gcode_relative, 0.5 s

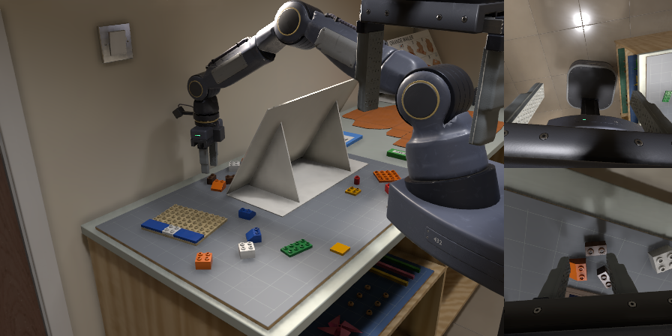R 246 -758 68, 0 0 -100, -81 -59 0, 46. L 468 71 454, 0 0 -100, 0 -100 0, 110. Base. Camera 812 327 577, -50 -77 -39, -83 56 -3

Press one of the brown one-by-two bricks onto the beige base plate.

T1 G91 G1 X-6.7 Y-8.6 Z-6.4 A0.4 B0.1 C0.5 S45.5
